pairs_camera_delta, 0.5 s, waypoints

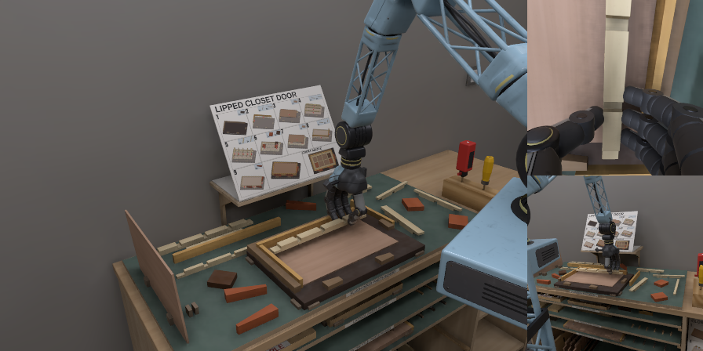R 262 127 1364, 1 90 44, -54 -37 76, 18, tips 0 -24 175, 30 17 177, 0 17 177, -30 17 178. Base. Camera 1610, -5 -92 -40

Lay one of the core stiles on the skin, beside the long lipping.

position x=-1 y=+7 z=+3 rotation rx=+0.0 ry=-0.1 rz=+0.3 grip=-15 thumb thumb_x=+0 thumb_y=+21 thumb_z=-8 index index_x=+0 index_y=-13 index_z=-6 middle middle_x=+0 middle_y=-12 middle_z=-5 ring ring_x=+0 ring_y=-12 ring_z=-5 | base forward=+0 left=+0 turn_left=+0.0
